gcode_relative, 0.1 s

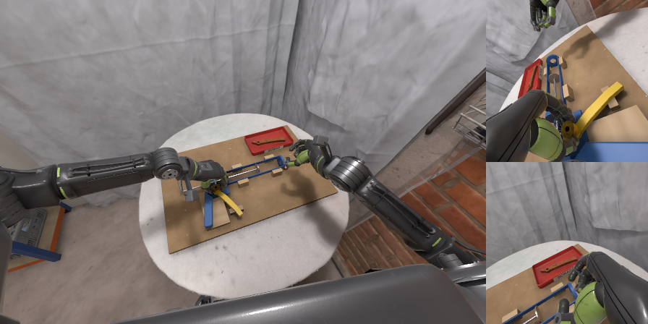R 468 -221 148, 41 62 -67, 83 -56 -1, 18, tips 17 24 106, 17 70 108, 6 44 74, -10 40 66, -22 39 59. L 430 29 63, 0 0 -100, -38 92 0, 20, tips 15 -29 124, 24 -63 126, 6 -64 125, -10 -41 57, -21 -40 52. Base. Head -9 52. Camera 97 -13 625, 61 -10 -79, -16 -99 0

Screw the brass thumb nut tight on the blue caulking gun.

T1 G91 G1 X0.0 Y0.0 Z0.0 A0.0 B0.0 C0.0 S18.7
T2 G91 G1 X0.0 Y0.0 Z0.0 A0.0 B0.0 C-6.8 S5.1
